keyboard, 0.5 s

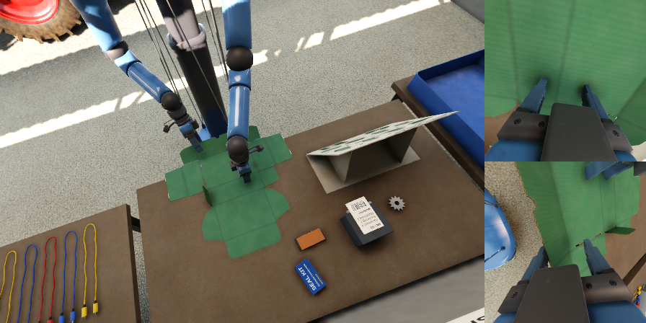R -290 863 523, 34 81 -48, 22 -56 -80, 71. L -92 902 399, 0 100 0, -33 0 94, 70. Base. Camera 1717, -10 89 45, 99 11 0

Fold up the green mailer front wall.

R> d21 r32 s51 i10 e2 j13 x1
